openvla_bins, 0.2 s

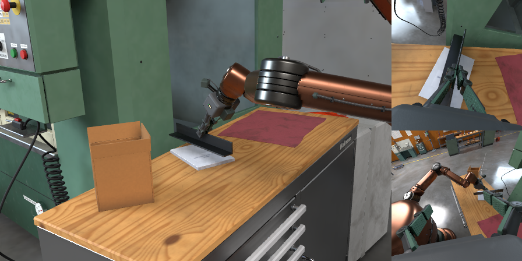R 467 -416 1381, -60 66 -45, -72 -21 66, 138. L 25 4 1463, -37 59 72, 78 -22 58, 4. Camera 539, -4 -95 -30

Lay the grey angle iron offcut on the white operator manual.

128 128 128 128 128 128 255 131 141 134 128 129 128 0
